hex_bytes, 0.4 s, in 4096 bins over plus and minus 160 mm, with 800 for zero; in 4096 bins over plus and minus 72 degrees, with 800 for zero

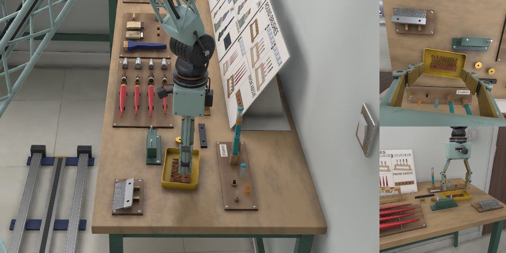R 44 1066 1400, 1 100 1, 5 -1 100, 124. Base. Camera 1136, 3 57 82, 100 -5 0

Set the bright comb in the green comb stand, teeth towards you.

A865C16488068037D94BA800800800
